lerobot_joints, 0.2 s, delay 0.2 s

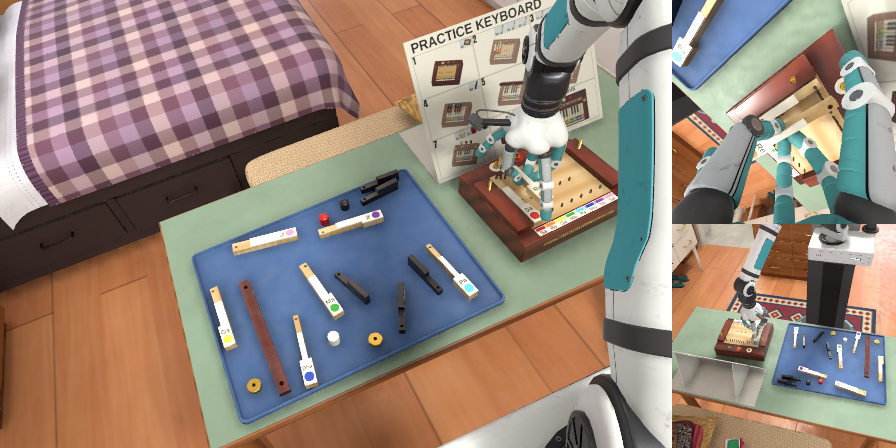R joints 29 47 90 1 45 57, 562 -281 121, -4 4 -100, 5 -100 -4, 8, tips 0 -12 146, 94 -30 143, 7 10 147, -7 10 147, -94 -31 143. Torso joints 765. Base. Camera 46 195 826, 63 -14 -77, -36 -92 -13
{"j1.pos": 29.5, "j2.pos": 47.3, "j3.pos": 90.3, "j4.pos": 0.9, "j5.pos": 45.3, "j6.pos": 57.1, "grip.pos": 5, "thumb_x.pos": 0.0, "thumb_y.pos": -11.7, "thumb_z.pos": 146.5, "index_x.pos": 93.7, "index_y.pos": -30.4, "index_z.pos": 143.0, "middle_x.pos": 7.1, "middle_y.pos": 10.1, "middle_z.pos": 146.8, "ring_x.pos": -6.8, "ring_y.pos": 10.0, "ring_z.pos": 146.7, "little_x.pos": -93.6, "little_y.pos": -30.5, "little_z.pos": 142.9, "t1.pos": 764.6, "forward.pos": 0.0, "left.pos": 0.0, "turn_left.pos": 0.0}

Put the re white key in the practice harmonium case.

{"j1.pos": 30.2, "j2.pos": 49.6, "j3.pos": 89.2, "j4.pos": -0.1, "j5.pos": 43.7, "j6.pos": 56.8, "grip.pos": 0, "thumb_x.pos": 0.0, "thumb_y.pos": -6.3, "thumb_z.pos": 143.5, "index_x.pos": 93.8, "index_y.pos": -30.5, "index_z.pos": 142.7, "middle_x.pos": 5.1, "middle_y.pos": 5.0, "middle_z.pos": 143.8, "ring_x.pos": -4.9, "ring_y.pos": 5.0, "ring_z.pos": 143.7, "little_x.pos": -93.6, "little_y.pos": -30.6, "little_z.pos": 142.8, "t1.pos": 764.6, "forward.pos": 0.0, "left.pos": 0.0, "turn_left.pos": 0.0}
